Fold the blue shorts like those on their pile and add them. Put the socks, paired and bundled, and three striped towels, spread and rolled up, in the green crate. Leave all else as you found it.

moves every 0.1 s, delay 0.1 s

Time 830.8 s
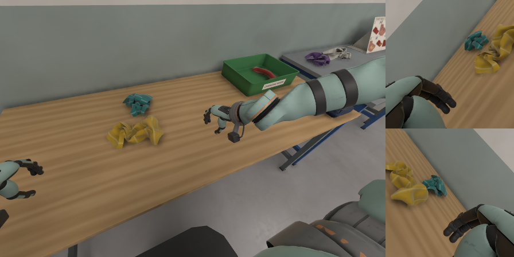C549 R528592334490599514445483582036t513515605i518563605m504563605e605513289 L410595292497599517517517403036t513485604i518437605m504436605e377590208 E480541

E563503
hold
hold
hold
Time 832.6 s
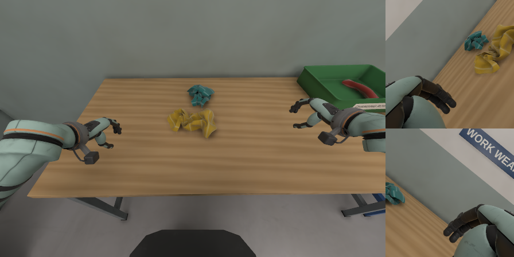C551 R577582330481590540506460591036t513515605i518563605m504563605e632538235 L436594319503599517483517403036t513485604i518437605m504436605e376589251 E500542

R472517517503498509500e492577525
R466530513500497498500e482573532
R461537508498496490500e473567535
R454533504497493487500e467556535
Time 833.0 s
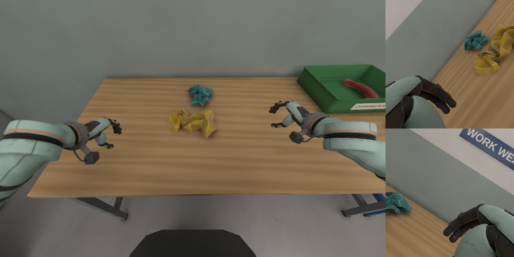C551 R565592337475587542505458591036t513515605i518563605m504563605e630571245 L436594319503599517483517403036t513485604i518437605m504436605e377589251 E500542

R451525500497491486500e464545534
R453516497499491487500e466534530
R459509496500491490500e471524525
R470504496500493493500e478515518
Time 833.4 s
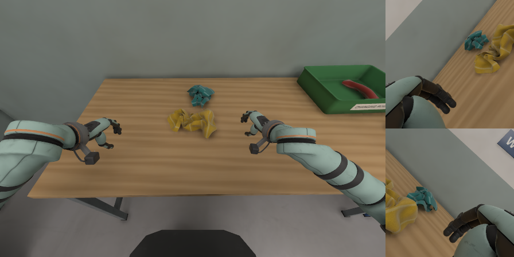C551 R545603337488592537486462591036t513515605i518563605m504563605e615592259 L436594319503599517483517403036t513485604i518437605m504436605e377590251 E500542

R482501497500496496500e486508510
Re494503504
hold
R501499499
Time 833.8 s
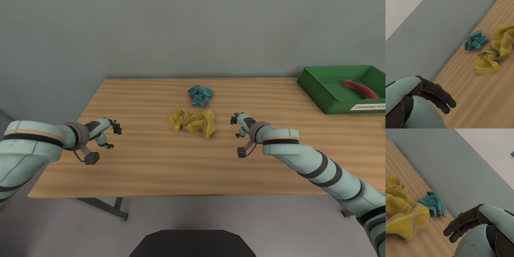C551 R538604337492593536479463590036t513515605i518563605m504563605e608597265 L436594319503599517483517403036t513485604i518437605m504436605e377590251 E500542

hold
hold
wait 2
R502499498
hold
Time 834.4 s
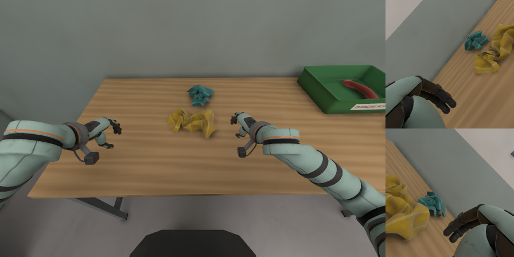C551 R538604337491593536479463590036t513515605i518563605m504563605e608597265 L436594319503599517483517403036t513485604i518437605m504436605e377590251 E500542

hold
hold
R498500501501500500500t500498500i500502500m500502500 L507499505500496500500t500502500i500497500m500498500
R495502503 L514501512500492500500
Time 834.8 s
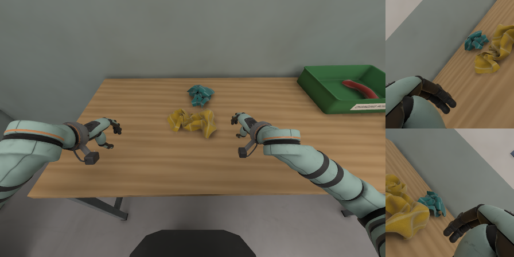C551 R538604337491593536479463590036t513515605i518563605m504563605e609597264 L437594319503599517484517403036t513485604i518437605m504436605e377590251 E500542

R494503505502500500500 L521503519500489500500i500498500m500499500
R493505506503499500500 L525505523500486500500
R492506507503499501500 L527506524500485500500
R492506507503500501500 L526506523501485500500
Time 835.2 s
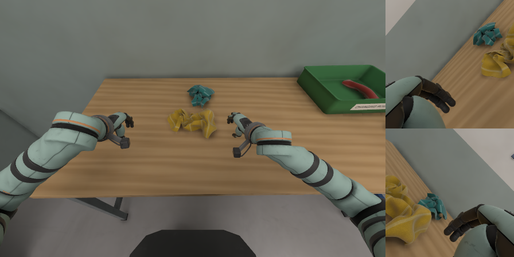C551 R535607339491592539478460589039t512514604i518565605m504565605e606599265 L446597328500599517502517401040t513487604i518434605m504434605e385591266 E500542

R492507506503500501500 L525507522501484500500
R492507506503500501500 L525508522501484500500
R492508506503500501500 L525509521501485500500
R492509506503500501500 L523510521501485500500
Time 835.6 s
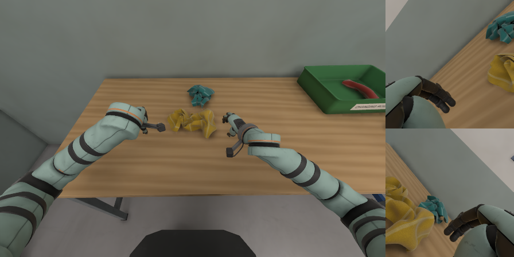C551 R532610343490590543479456587039t512513604i518565605m504565605e602602265 L457601339496599517526517405040t513487604i518434605m504434605e402595280 E500542

R492509507503500500500 L522511521500485500500
R492509507503500500500 L521512520500484500500
R492510506504500501500 L520513519500484499500
R492510506504500501500 L519514519499485499500
